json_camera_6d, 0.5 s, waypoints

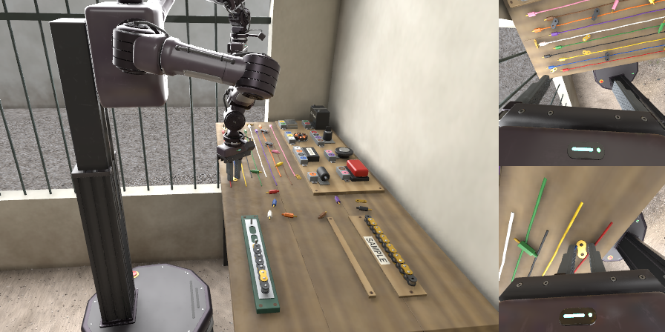R -53 36 1262, -3 90 44, -74 28 -61, 22. L -42 -372 1469, -3 90 43, -17 42 -89, 110. Base. Camera 596, 2 -90 -44
{"right": {"position": [-0.053, 0.036, 1.262], "rotation": [0.672, 0.338, -0.659, -0.740, 0.276, -0.614], "gripper": 0.022}, "left": {"position": [-0.042, -0.372, 1.469], "rotation": [0.985, 0.098, -0.141, -0.169, 0.424, -0.890], "gripper": 0.110}, "base": [0.000, 0.000, 0.000]}

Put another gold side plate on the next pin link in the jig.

{"right": {"position": [-0.053, 0.019, 1.252], "rotation": [0.672, 0.338, -0.658, -0.740, 0.276, -0.614], "gripper": 0.000}, "left": {"position": [-0.042, -0.372, 1.469], "rotation": [0.985, 0.099, -0.140, -0.169, 0.425, -0.889], "gripper": 0.110}, "base": [0.000, 0.000, 0.001]}
